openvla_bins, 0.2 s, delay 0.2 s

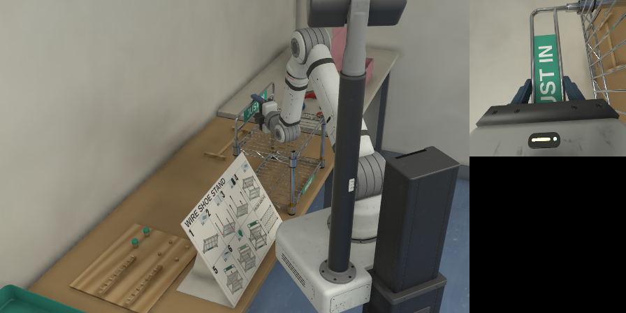R 73 -185 2038, -47 -45 76, 3 85 52, 63. Base. Camera 1196, -3 -86 -51

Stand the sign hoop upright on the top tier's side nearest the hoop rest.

128 128 127 128 127 127 124 128 128 128
